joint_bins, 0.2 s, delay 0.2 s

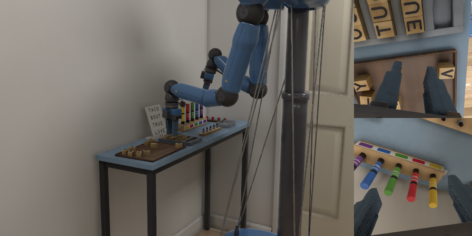R joints 26 -9 138 0 -110 -35, 372 -357 224, 29 -14 -95, -13 97 -19, 94. L joints -26 11 88 0 -99 81, 460 32 69, 0 0 -100, -82 58 0, 33. Torso joints 765. Base. Camera -67 2035 531, 24 -95 -18, -97 -24 0

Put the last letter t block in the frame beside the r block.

128 128 128 128 128 128 255 154 132 123 128 130 68 89 128 128 128 128
